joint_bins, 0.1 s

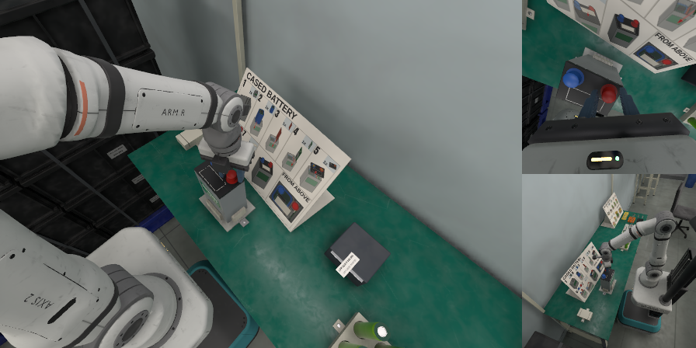R joints -11 2 130 0 48 165, 406 64 1008, 0 0 -100, 44 -90 0, 39. Torso joints 480. Base. Camera 228 -207 1537, 37 35 -86, 69 -73 0

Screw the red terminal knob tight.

128 127 128 128 128 98 92 128 128 128 128
